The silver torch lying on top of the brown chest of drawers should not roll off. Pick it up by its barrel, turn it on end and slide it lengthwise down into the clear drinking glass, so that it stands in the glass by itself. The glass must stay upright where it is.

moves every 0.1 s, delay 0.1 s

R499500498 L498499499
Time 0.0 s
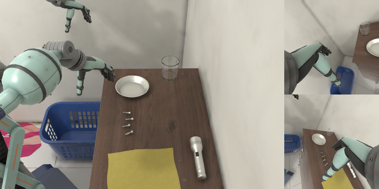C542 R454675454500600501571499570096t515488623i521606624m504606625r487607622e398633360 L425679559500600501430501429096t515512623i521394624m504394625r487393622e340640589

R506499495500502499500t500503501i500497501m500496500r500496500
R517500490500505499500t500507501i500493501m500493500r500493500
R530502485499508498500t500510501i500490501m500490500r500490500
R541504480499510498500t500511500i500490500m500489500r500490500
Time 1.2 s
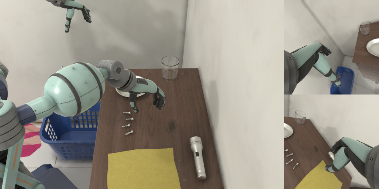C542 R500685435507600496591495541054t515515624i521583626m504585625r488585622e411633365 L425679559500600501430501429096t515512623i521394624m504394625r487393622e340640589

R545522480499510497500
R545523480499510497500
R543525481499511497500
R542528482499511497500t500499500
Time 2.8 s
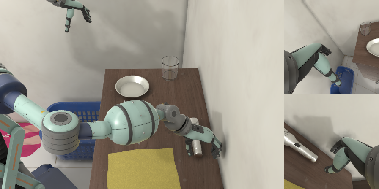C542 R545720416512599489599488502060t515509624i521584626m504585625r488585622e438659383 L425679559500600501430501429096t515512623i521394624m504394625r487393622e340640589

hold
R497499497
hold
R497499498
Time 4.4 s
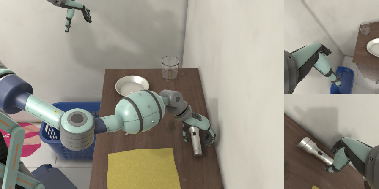C542 R543728436500599488600500500053t515513624i521581625m504581625r488582622e446670395 L425679559500600501430501429096t515512623i521394624m504394625r487393622e340640589

R497510498
hold
hold
hold
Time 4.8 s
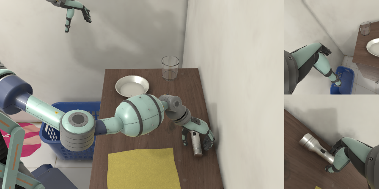C542 R543732436500599488600500500053t515513624i521581625m504581625r488582622e446671396 L425679559500600501430501429096t515512623i521394624m504394625r487393622e340640589

Rt500502500i500498500m500499500r500498500
R498501498t500501500i500499500r500496500
R498504498t500512499i500494500m500497500
R498506498t500501500i500499500m500499500r500499500
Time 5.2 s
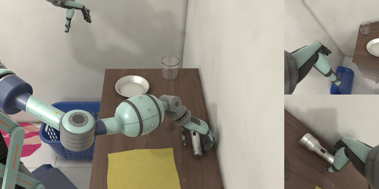C542 R543732436500599488600500500051t515514624i521580625m504581625r488579622e446671396 L425679559500600501430501429096t515512623i521394624m504394625r487393622e340640589

R499506499t500502500i500498500m500499500r500499500
R499505499t500497501m500498500
R498505499
R498505498
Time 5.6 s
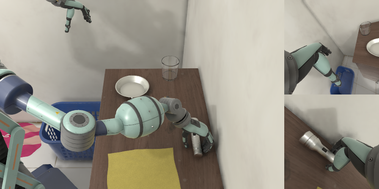C542 R543735436500599488600500500046t515517624i521578625m504578625r488578622e446672396 L425679559500600501430501429096t515512623i521394624m504394625r487393622e340640589

R498505499
R497499499 L498499499
L499500499
L500500499
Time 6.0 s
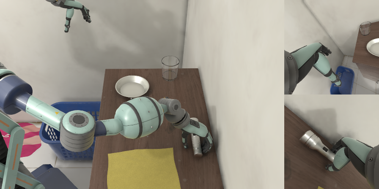C542 R543736436500599488600500500046t515517625i521577625m504577625r488578622e446672396 L425679559500600501430501429096t515512623i521394624m504394625r487393622e340640589

hold
hold
hold
R502498500t500503499i500498500m500498500r500497500
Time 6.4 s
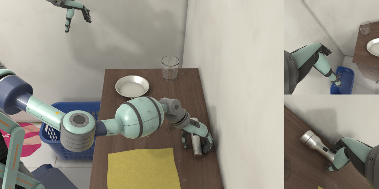C542 R543736436500599488600500500046t515516625i521577625m504577625r488578622e446672396 L425679559500600501430501429096t515512623i521394624m504394625r487393622e340640589

R504498501t500505500i500496500m500496500r500495500
R502498501t500505500i500495500m500496500r500495500
Rt500504500i500496500m500496500r500495500
Rt500504500i500496500m500496500r500495500
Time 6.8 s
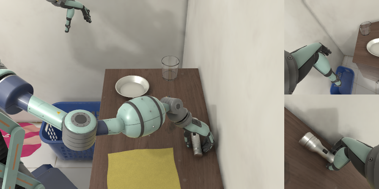C542 R544735437500599488600500500037t515521624i521573625m504574625r488573622e447673398 L425679559500600501430501429096t515512623i521394624m504394625r487393622e340640589

Rt500504500i500496500m500496500r500495500
Rt500504500i500496500m500496500r500495500
Rt500504500i500496500m500496500r500495500
Rt500504500i500496500m500496500r500495500
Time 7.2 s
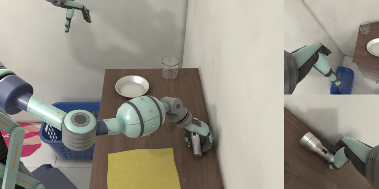C542 R544735437500599488600500500028t515525624i521568625m504569625r488567622e446673398 L425679559500600501430501429096t515512623i521394624m504394625r487393622e340640589

Rt500499500i500496500m500496500r500499500
Ri500496500m500496500
Ri500501500m500498500
Rt501519495i500493498m500497499r500497499
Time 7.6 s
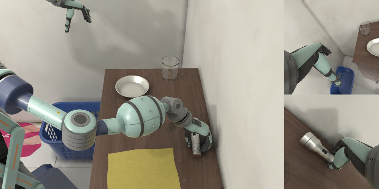C542 R544735437500599488600500500025t515524625i521565625m504565625r488565622e446673398 L425679559500600501430501429096t515512623i521394624m504394625r487393622e340640589

Rt503535487i499484494m500494497r500495498
R499499499t505545479i499477490m500489495r500493498
Rt504541480i499476490m500488495
Ri500475490m501487495
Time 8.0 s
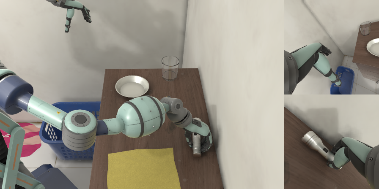C542 R544735437500599488600500500020t517530624i520565625m504565625r487564621e447673398 L425679559500600501430501429096t515512623i521394624m504394625r487393622e340640589

Ri500474489
Rr501494498
R498497498t502540480i497475489
R498489498
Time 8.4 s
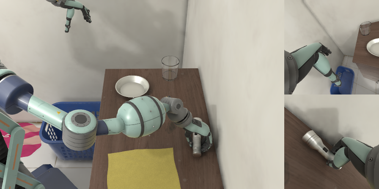C542 R544735437500599488600500500019t518530624i521564625m505564625r487563621e447673398 L425679559500600501430501429096t515512623i521394624m504394625r487393622e340640589

R498480497
R497472497499497497500
R496467499498494494500
R495464501496491490500t500540480i501474489m500489495r501496499
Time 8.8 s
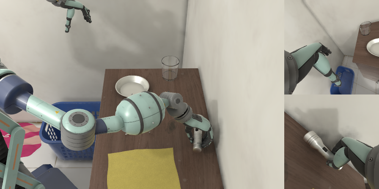C542 R544727436503599486600497504019t518530624i518565625m504563625r487562621e446671396 L425679559500600501430501429096t515512623i521394624m504394625r487393622e340640589

R494464504495488488500
R494467506495487487500
R494469508495487487500i505473489
R494470510494487487500
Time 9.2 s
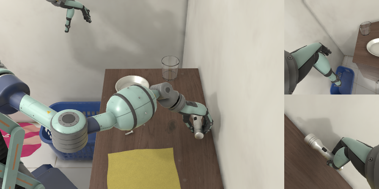C542 R543713439523596481596481521018t516530624i515565625m503563624r488561620e442664389 L425679559500600501430501429096t515512623i521394624m504394625r487393622e340640589

R493471512494487487500
R493472514495487487500
R493473515495487487500t500539481
R493475517495487487500
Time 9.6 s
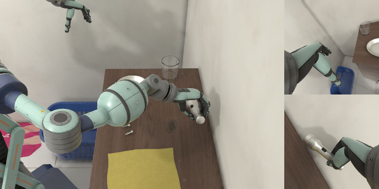C542 R542701444544587479585467541018t516530624i516564625m503563624r488561620e439659384 L425679559500600501430501429096t515512623i521394624m504394625r487393622e340640589

R493476518494487486500
R493478520494487486500
R492479521495487487500
R492480523495487487500
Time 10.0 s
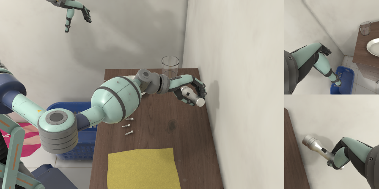C542 R541691453564575482568456559018t515530624i516564625m504563624r488562621e437656382 L425679559500600501430501429096t515512623i521394624m504394625r487393622e340640589

R492481524495487487500
R492483526494487487500
R493485525494487487500t501539480i504473488r499497500
R492486527495487487500
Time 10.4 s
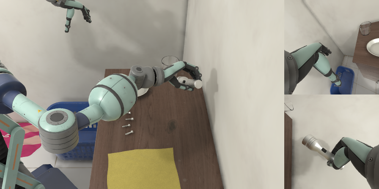C542 R539683465579560489546452574018t515530624i516564625m504563624r488562621e438657382 L425679559500600501430501429096t515512623i521394624m504394625r487393622e340640589

R492487527495487487500
R492489528495487487500i502474489r501494498
R492490529494487487500
R492492529494487487500
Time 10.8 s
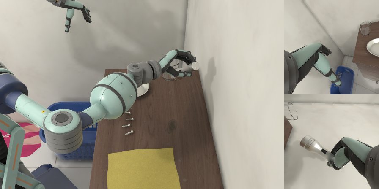C542 R537677478590543501522452585019t513530624i517564624m504563624r487563622e440660385 L425679559500600501430501429096t515512623i521394624m504394625r487393622e340640589

R493493530495487486500i504473488
R493496530495487487500
R492497531494487487500
R493497531494487487500i502475489r500494498
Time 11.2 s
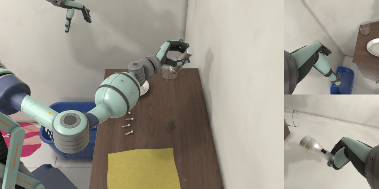C542 R535674492595526516496459591018t513529624i519563625m504563624r488563622e443666390 L425679559500600501430501429096t515512623i521394624m504394625r487393622e340640589

R493498532495487487500
R493499533495487487500
R493501533495487487500i504474488m501490496
R493502533494487487500
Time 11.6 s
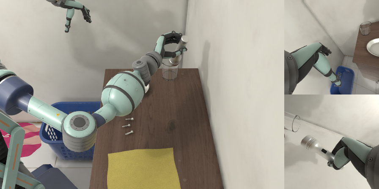C542 R533673508594510532472470591018t513530624i516563624m504563624r487562621e446675398 L425679559500600501430501429096t515512623i521394624m504394625r487393622e340640589

R494505532494487487500i502475489
R494504532495487487500i497482493e507530547
R494506532495487487500t505541480i495485494e506528551
R494508532494487487500e506522553
